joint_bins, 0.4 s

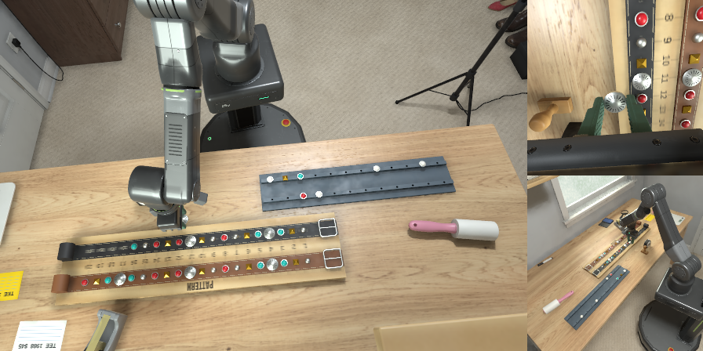R joints 20 51 81 0 49 -104, 542 -246 90, 0 1 -100, 99 -12 0, 30. Torso joints 450. Base. Camera 870 -47 928, -43 5 -90, 21 98 -5

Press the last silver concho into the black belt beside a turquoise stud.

158 149 82 128 153 98 0 128 128 128 128
